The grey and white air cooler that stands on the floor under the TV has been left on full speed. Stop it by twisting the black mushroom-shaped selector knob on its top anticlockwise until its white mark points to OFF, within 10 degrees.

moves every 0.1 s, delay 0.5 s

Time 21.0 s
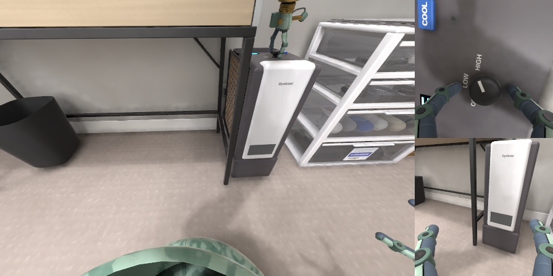C542 R572561270456507589589492545083t500450596i500549597e548536190 L554525381509599514513513402042t500527597i500474597e527487316

Lt500484493i500528484
Lt500481492i500529482
hold
hold
Li500528482
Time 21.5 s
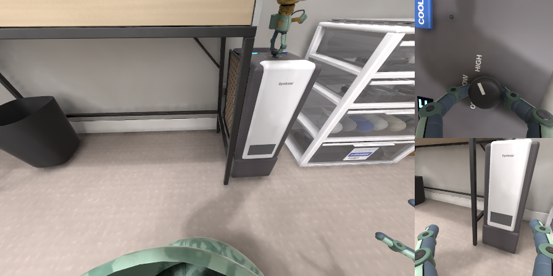C542 R572561270456507589589492545083t500450596i500549597e548536190 L554526381509599514513512402019t500516595i500486595e527487316

L499496499501497500500
L499496499500487498500
L499495499499476497500
L499495499498464496500
L499495499498457495500
L499495499498454494500
L499495499498453494500
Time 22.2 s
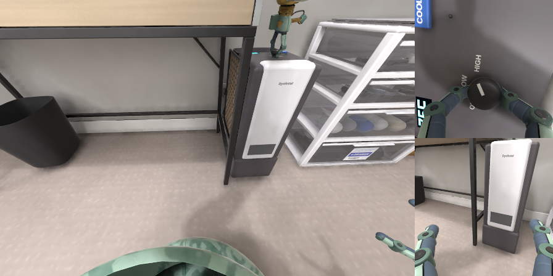C542 R572561269456507589589492545083t500450596i500549597e548536190 L554526381508599514515512402015t500514594i500489595e527487316

L499495499498452494500
L499495499499452494500
L499495499499453493500
L499495499499454493500
L499495500499458494500
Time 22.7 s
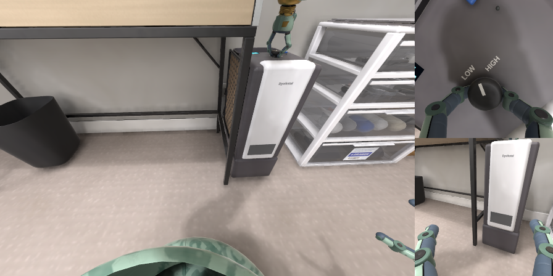C542 R572561269456507589589492545083t500450596i500549597e548536190 L554526381507599515572506431014t500515595i500490595e528487315

L498495500499463495500
L498495500500469495500
L498495500500475496500e500493501
L498495499500482497500t500480490i500526483e500494501
L498495500501487497500
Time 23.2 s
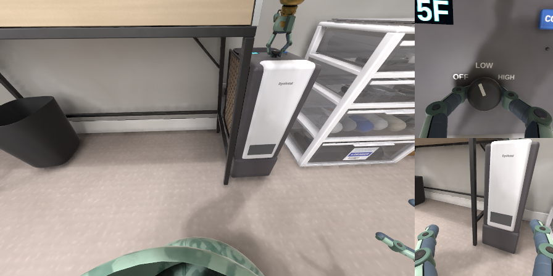C542 R572561269456507589589492545083t500450596i500549597e548536190 L554526380504599517599494511014t500515595i500490595e528486314

L498495500501493498500
hold
hold
Lt500486494i500520489
L498494500t500496499i500506498
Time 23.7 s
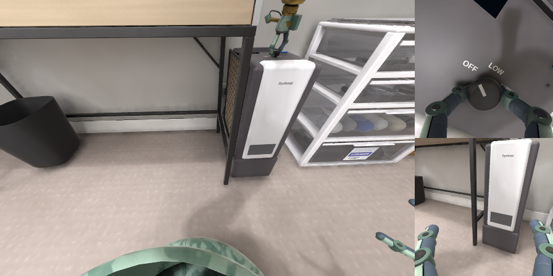C542 R572561269456507589589492545083t500450596i500549597e548536190 L554526380502599517580489559014t500516596i500490595e529484314

Lt500501500i500499500
L498494499t500503500i500498500
Lt500505499i500495499
Lt500518499i500481499
L499497499t500528499i500465497
L499497499t500524501i500465498
